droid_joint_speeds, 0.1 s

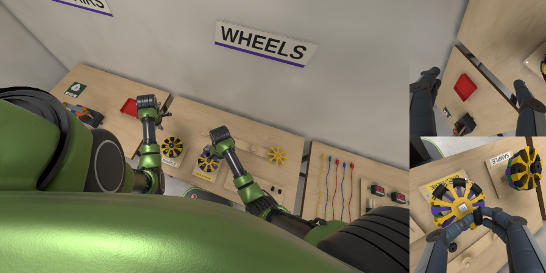R joints -40 3 88 1 -110 -28, 360 71 157, 1 43 -90, 42 82 39, 12, tips 0 -15 145, 12 14 146, -12 14 147. L joints 24 0 101 0 -106 0, 489 404 217, 51 23 -83, -75 -34 -56, 126, tips 0 75 145, 12 -74 147, -12 -74 147. Torso joints 832. Base. Camera 90 17 1034, 39 11 -91, 27 -96 0

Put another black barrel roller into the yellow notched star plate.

[-0.14, 0.44, -0.80, -0.05, -0.09, 0.18, 1.00, 0.000, 0.000, 0.000, 0.000, 0.000, 0.000, 0.000, 0.000, 0.000, 0.00, -0.01, 0.01, 0.00, 0.00, 0.00, 0.00, 0.000, 0.000, 0.000, 0.000, 0.000, 0.000, 0.000, 0.000, 0.000, 0.000, 0.000, 0.000, 0.00]
